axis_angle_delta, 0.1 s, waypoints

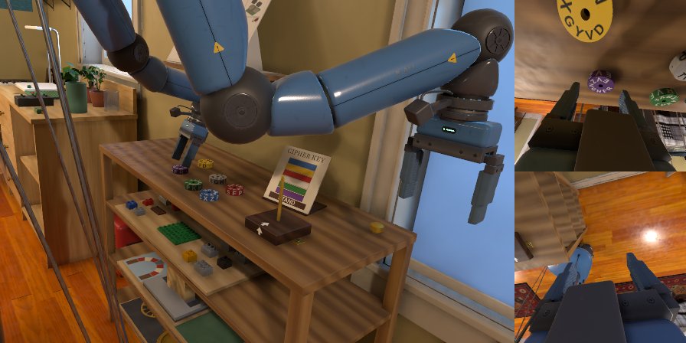R 452 -451 207, 0 0 -100, 0 -100 0, 94. L 476 367 41, -38 5 -92, -13 -99 0, 74. Base. Camera -98 -678 399, 62 72 -31, 77 -63 8

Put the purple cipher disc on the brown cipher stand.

right position: 0.0 0.0 0.0
left position: 0.0 0.0 -1.1
base: -0.1 0.1 0.0
